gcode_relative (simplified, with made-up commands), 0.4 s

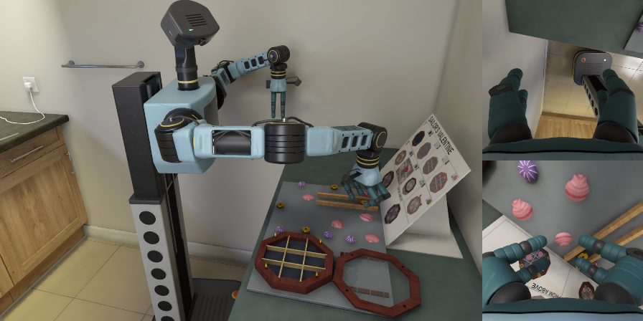R 582 -102 76, 4 3 -100, -60 80 0, 38, tips 19 -27 112, 19 27 112, -19 26 112, -19 -28 113. L 322 360 221, 0 0 -100, 0 -100 0, 112, tips 19 66 131, 19 -66 131, -19 -66 131, -19 66 131. Base. Camera 330 -999 662, -11 89 -44, 99 11 -4

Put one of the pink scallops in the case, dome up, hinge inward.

T1 G91 G1 X1.4 Y5.6 Z-22.4 A-0.8 B1.7 C-3.7 S37.3
T1 M100 (thumb) 0.0 -2.1 0.3
T1 M100 (index) 0.0 5.0 1.1
T1 M100 (middle) 0.0 4.7 0.7
T1 M100 (ring) 0.0 -3.5 -0.2
T2 G91 G1 X0.0 Y0.0 Z0.0 A0.0 B0.0 C0.0 S111.5
